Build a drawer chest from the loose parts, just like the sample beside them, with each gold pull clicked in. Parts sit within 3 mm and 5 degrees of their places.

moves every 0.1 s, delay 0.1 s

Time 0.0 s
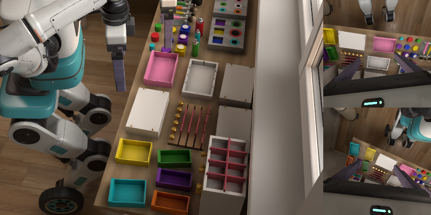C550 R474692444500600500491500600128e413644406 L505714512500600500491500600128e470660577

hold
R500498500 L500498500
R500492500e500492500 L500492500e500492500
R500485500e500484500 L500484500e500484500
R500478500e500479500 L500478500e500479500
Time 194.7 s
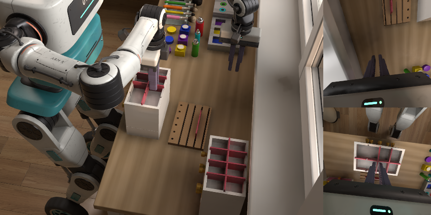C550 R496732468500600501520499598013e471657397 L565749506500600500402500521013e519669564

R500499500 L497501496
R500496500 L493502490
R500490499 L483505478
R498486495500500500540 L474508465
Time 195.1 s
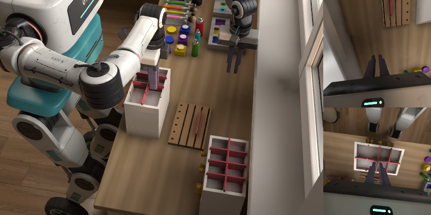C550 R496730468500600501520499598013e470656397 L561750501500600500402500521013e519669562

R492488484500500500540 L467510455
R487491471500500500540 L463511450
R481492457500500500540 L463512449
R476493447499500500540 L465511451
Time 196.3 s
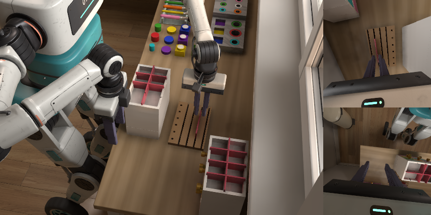C550 R470719408501600501520499598060e409663363 L534758463500600500402500521013e516674534

R487496471
R494498486
R498499495
R500500498 L500500500
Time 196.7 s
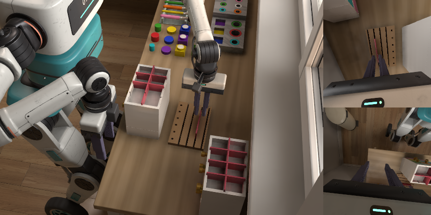C550 R466718400500600501520499598060e401665363 L534758463500600500402500521013e516674534

hold
hold
L500502500
L500504500
L500510500
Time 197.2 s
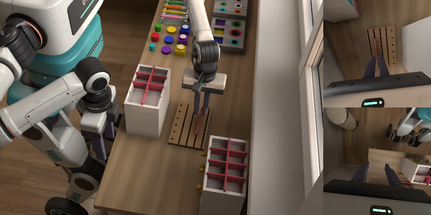C550 R466718400500600500520500598060e402665363 L534759463500600500402500521013e516675534

L500514499
L500514499
L500512500
L500508500
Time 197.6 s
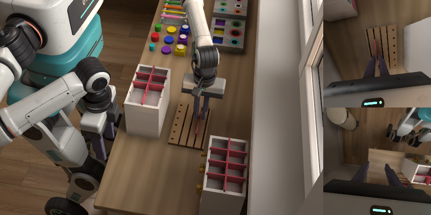C550 R466718400500600500520500598060e402665363 L534764463500600500402500521013e516678533

L500504500
hold
hold
L500500500500500500487
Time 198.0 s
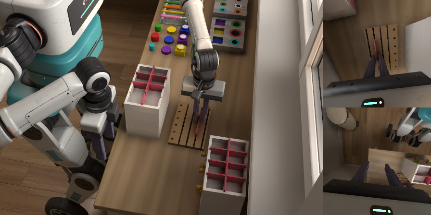C550 R466718400500600500520500598060e402665363 L534766463500600500402500521013e515679533

hold
hold
hold
hold
hold
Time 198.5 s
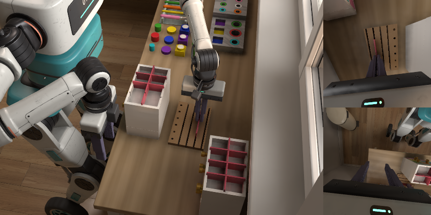C550 R466718400500600500520500598060e402665363 L534766463500600500402500521003e515679533

L500498500
L500494500
L500486500
L499477500500503500500
L496468498500510500500
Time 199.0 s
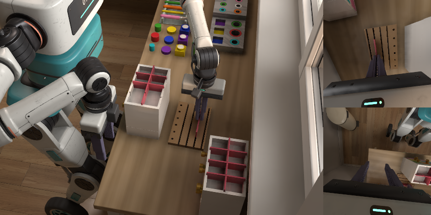C550 R466718400500600500520500598060e402665363 L534762463500600500402500521003e516675534

L494462495500517500500
L491458493501523500500
L488456491501528500500
L487455491501531500500
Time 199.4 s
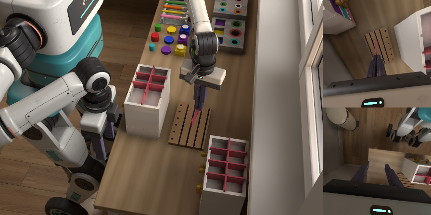C550 R466718400500600500520500598060e402665363 L531745460501600500412501548003e516666533

L486456492500531501500
L481460494500530501500
L474466497500530500500
L468471499501530500500e496480500
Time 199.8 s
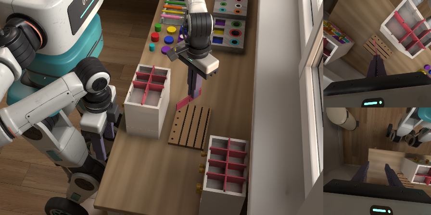C550 R466718400500600500520500598060e402665363 L524726457500600500444500583003e515658532

L464476500501530500500e497485501
L461487502500530501500e499493500
L460499503500530501500
L461508504500528501500
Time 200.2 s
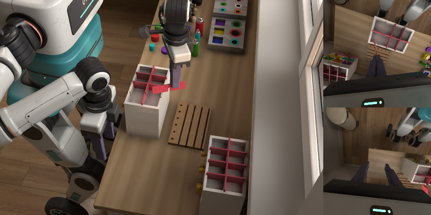C550 R466718400500600500520500598060e402665363 L508718457500600500486500599003e514653532

L464513503501525500500
L475510502501517500500
L486506502500509501500
hold
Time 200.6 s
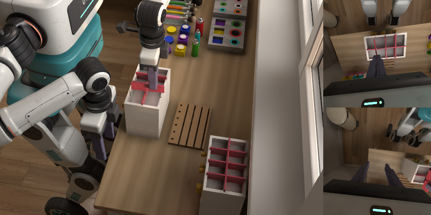C550 R466718400500600500520500598060e402665363 L494722458501600500518499598003e514655531

L499501500
L500500500500500500500
hold
hold
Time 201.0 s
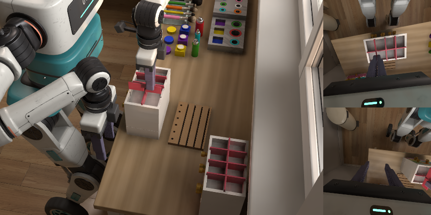C550 R466718400500600500520500598060e402665363 L494723458500600500520500598003e514656531

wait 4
L500501500
L500502500
L500504500
L500505500
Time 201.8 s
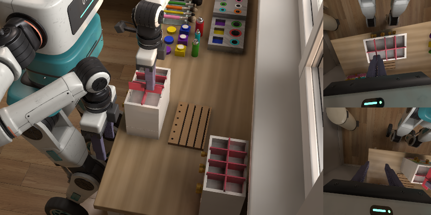C550 R466718400500600500520500598060e402665363 L494723458500600500520500598003e514656531

L500506500
L499506500
L499506500
L500506500
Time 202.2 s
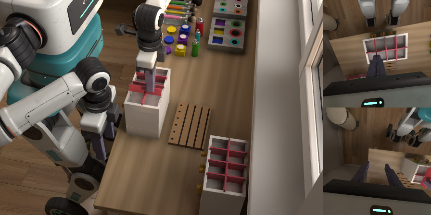C550 R466718400500600500520500598060e402665363 L494726458500600500520500598003e514657531

L500505500
hold
L499501500
L500501500
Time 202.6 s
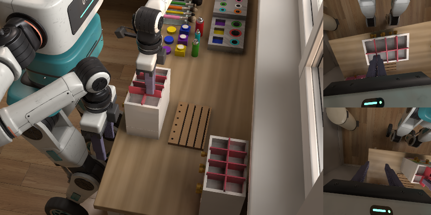C550 R466718400500600500520500598060e402665363 L493727458500600500520500598003e514658531

L501501500
L502501500
hold
L500501499
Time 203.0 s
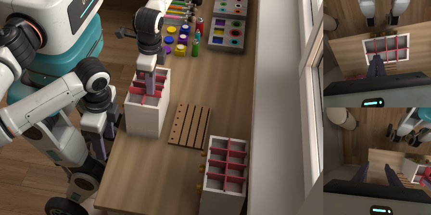C550 R466718400500600500520500598060e402665363 L494728459500600500520500598003e514658531

hold
L499501500
hold
L500501501
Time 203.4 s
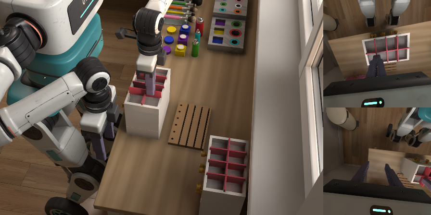C550 R466718400500600500520500598060e402665363 L493728458500600500520500598003e514658531

L501501501
L501501500
L501501499
L500501499
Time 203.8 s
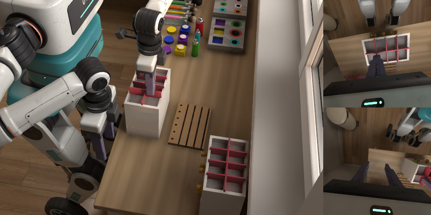C550 R466718400500600500520500598060e402665363 L494729459500600500520500598003e514659531

L499501499
L499501500
L499501501499500500500
L500501501
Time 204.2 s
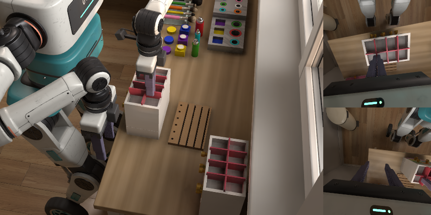C550 R466718400500600500520500598060e402665363 L493729458500600500520500598003e515659531

L501501500
hold
L501501499
L500501499
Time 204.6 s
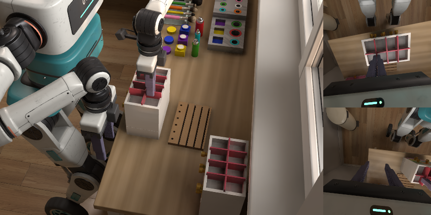C550 R466718400500600500520500598060e402665363 L494729458500600499520501598003e515659531

L500502499
L500503500
L500505500
L500506500
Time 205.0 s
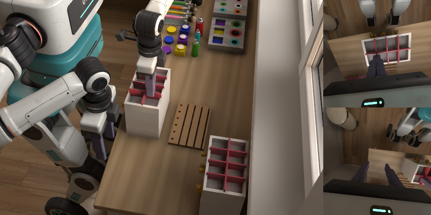C550 R466718400500600500520500598060e402665363 L494730458500600499520501598003e515660531

L500506500
hold
hold
L500500500
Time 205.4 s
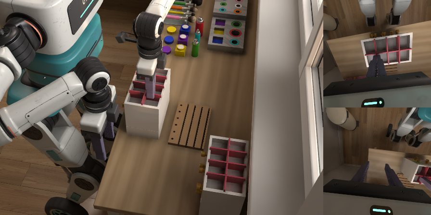C550 R466718400500600500520500598060e402665363 L494732458500600499520501598003e515660531

hold
hold
hold
hold
L500500500500500500510
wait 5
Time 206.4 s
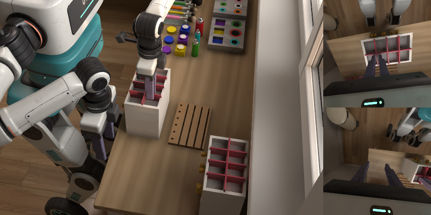C550 R466718400500600500520500598060e402665363 L494732458500600499520501598013e515660531

hold
L500499500
L500493500
L500484500
L500471500500500500540
L500458500500500500540
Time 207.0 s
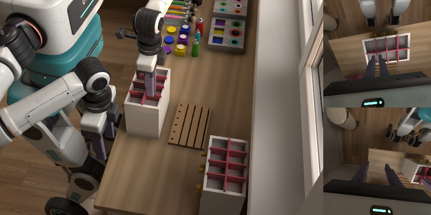C550 R466718400500600500520500598060e402665363 L494725458500600499520501598013e514657531

L500449499500500500540
L500445500500500500540
L499448500500500500540
L499455500500500500540
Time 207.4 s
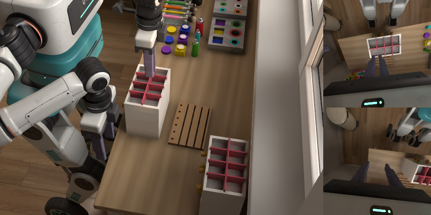C550 R466718400500600500520500598060e402665363 L494702458500600499520501598013e512646531

L500467500500500500540
L500481500501500500540
L500491500501500500534
L500497500500500500500
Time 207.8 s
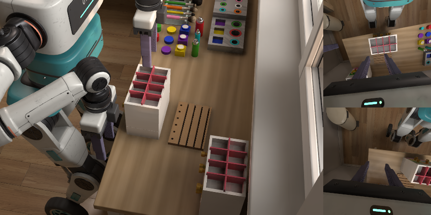C550 R466718400500600500520500598060e402665363 L493692458500600499520501598070e509641530

hold
hold
hold
hold
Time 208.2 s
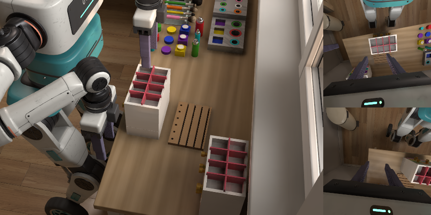C550 R466718400500600500520500598060e402665363 L494692458500600499520501598070e509641530

hold
hold
hold
hold
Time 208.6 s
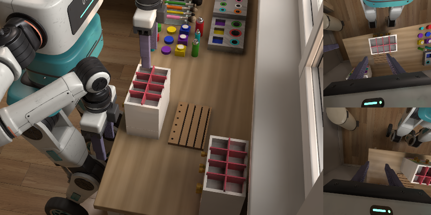C550 R466718400500600500520500598060e402665363 L494692458500600499520501598070e509641530

hold
hold
hold
hold
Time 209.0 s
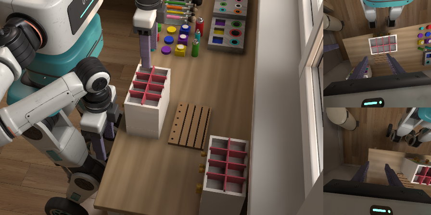C550 R466718400500600500520500598060e402665363 L494692458500600499520501598070e509641530

done
